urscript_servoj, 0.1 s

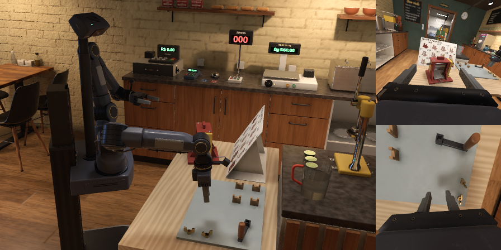R joints 90 43 79 76 119 -79 3, 390 -603 127, 13 -4 -99, -33 -94 -1, 36. L joints 47 -17 -2 150 84 73 38, 326 203 266, 82 -57 -7, -56 -82 11, 110. Torso joints 483. Base. Camera -22 -1740 886, 26 90 -36, 96 -27 3
servoj([1.5643, 0.7536, 1.3806, 1.3307, 2.0686, -1.3773, 0.0449]) # right
rq_move(172) # right
servoj([0.8188, -0.2925, -0.0422, 2.6217, 1.4659, 1.2742, 0.6658]) # left
rq_move(0) # left
set_torso([0.483])
set_base([0.000, 0.000, 0.0000])

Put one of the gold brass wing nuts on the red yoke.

servoj([1.4940, 0.8317, 1.2995, 1.1195, 2.0368, -1.4629, -0.0993]) # right
servoj([0.8184, -0.2931, -0.0415, 2.6218, 1.4669, 1.2734, 0.6660]) # left
set_base([0.000, 0.000, -0.0001])
